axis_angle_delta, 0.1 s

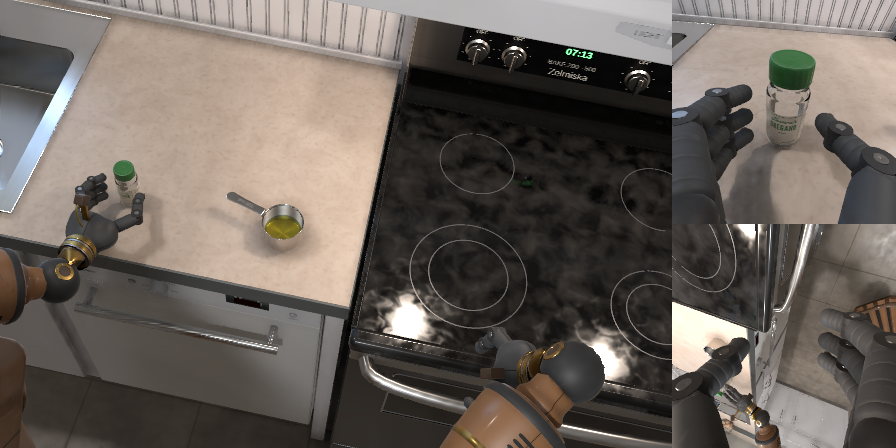R 723 -20 205, 0 41 -91, -50 -79 -35, 63, tips 0 -41 145, 23 39 146, 0 39 146, -23 39 146. L 428 666 56, 74 62 -24, 65 -76 1, 57, tips 0 38 145, 23 -37 147, 0 -37 147, -23 -37 147. Camera 231 -221 1306, 35 41 -84, 83 -56 7

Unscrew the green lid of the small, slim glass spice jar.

right position: 0.2 -0.2 -0.1; rotation: -0.08 0.99 0.09 0.1; gripper: 6.3; thumb: 0.0 0.1 0.1; index: 0.0 0.0 0.0; middle: 0.0 0.0 0.0; ring: 0.0 0.0 0.0
left position: 1.5 0.8 -0.9; rotation: -0.17 0.80 -0.58 0.2; gripper: 5.4; thumb: 0.0 -0.1 0.0; index: 0.0 0.2 0.0; middle: 0.0 0.2 0.0; ring: 0.0 0.2 0.0
